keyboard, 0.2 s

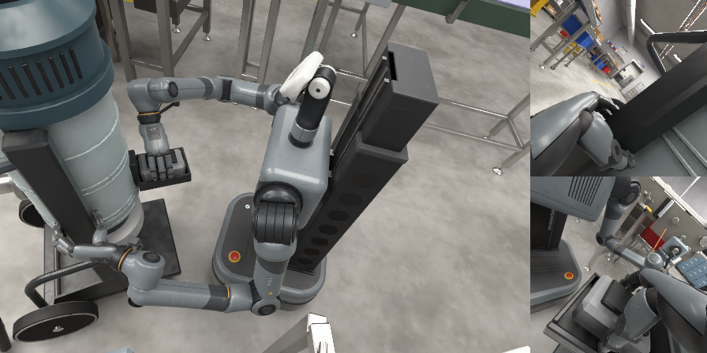R -188 800 616, -1 100 -4, 37 -4 -93, 88, tips 16 -4 124, 29 101 125, 6 101 125, -17 100 121. L -351 776 381, -54 -1 84, 84 1 54, 65, tips 17 -5 124, 27 -87 124, 6 -87 125, -16 -88 121. Camera 1416, 14 79 60, 99 -17 0

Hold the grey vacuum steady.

R> r20 z8 thumb 0 -5 -1 index 1 3 -1 middle 0 0 1 ring 0 5 0 L> x15
